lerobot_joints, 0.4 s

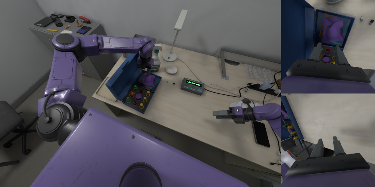R joints 45 78 121 97 90 87 -23, 449 -338 119, -6 56 -83, 7 -82 -56, 34. L joints 100 44 73 97 66 91 23, 537 189 176, 6 0 -100, -4 -100 0, 44. Torso joints 751. Base. Head 25 62. Camera 109 27 698, 43 20 -88, 42 -91 0
{"right_j1.pos": 45.2, "right_j2.pos": 78.1, "right_j3.pos": 120.8, "right_j4.pos": 96.7, "right_j5.pos": 89.6, "right_j6.pos": 87.3, "right_j7.pos": -22.5, "right_grip.pos": 36, "left_j1.pos": 99.8, "left_j2.pos": 44.1, "left_j3.pos": 72.5, "left_j4.pos": 97.1, "left_j5.pos": 66.1, "left_j6.pos": 91.2, "left_j7.pos": 22.8, "left_grip.pos": 47, "t1.pos": 751.1, "forward.pos": 0.0, "left.pos": 0.0, "turn_left.pos": 0.0, "pan.pos": 24.9, "tilt.pos": 62.0}

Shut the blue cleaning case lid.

{"right_j1.pos": 45.2, "right_j2.pos": 78.1, "right_j3.pos": 120.8, "right_j4.pos": 96.7, "right_j5.pos": 89.6, "right_j6.pos": 87.3, "right_j7.pos": -22.5, "right_grip.pos": 36, "left_j1.pos": 110.2, "left_j2.pos": 50.3, "left_j3.pos": 72.7, "left_j4.pos": 102.8, "left_j5.pos": 70.1, "left_j6.pos": 102.8, "left_j7.pos": 16.0, "left_grip.pos": 58, "t1.pos": 751.1, "forward.pos": 0.0, "left.pos": 0.0, "turn_left.pos": 0.0, "pan.pos": 24.9, "tilt.pos": 62.0}
